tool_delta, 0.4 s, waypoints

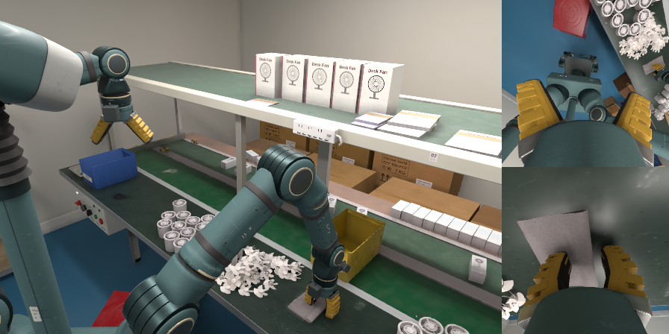R 203 782 766, -1 100 1, 70 2 -71, 45. L -324 298 831, 0 100 0, 100 0 1, 87. Camera 796, 0 40 91, 100 0 0

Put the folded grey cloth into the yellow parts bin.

R500496502500500500460 L500500500500500500501
